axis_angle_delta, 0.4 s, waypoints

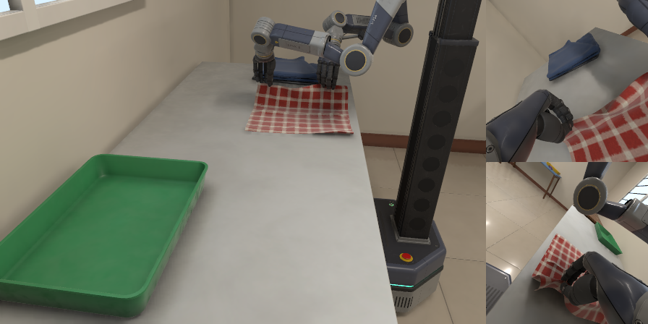R 256 24 82, 1 13 -99, 7 99 13, 0, tips 16 42 122, 20 57 125, 4 57 126, -13 51 122, -27 53 109. L 478 35 82, -5 -4 -100, -12 99 -3, 0, tips 16 -45 121, 20 -57 125, 5 -57 124, -13 -52 122, -28 -55 109. Base. Camera 341 1494 531, 14 -87 -47, -99 -16 0

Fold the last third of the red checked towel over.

right position: 0.0 2.4 2.3; rotation: -0.92 0.09 0.38 1.4; thumb: 0.1 1.7 -0.7; index: 0.0 -1.3 -0.5; middle: 0.1 -0.6 -0.2; ring: 0.0 0.0 -0.1; little: 0.0 0.0 0.0
left position: -0.1 2.4 2.1; rotation: -1.00 -0.10 0.00 3.7; thumb: 0.1 -1.3 -0.6; index: 0.0 1.0 -0.4; middle: 0.0 0.5 -0.2; ring: 0.0 0.0 0.0; little: 0.0 0.0 0.0
base: 0.0 0.0 0.0
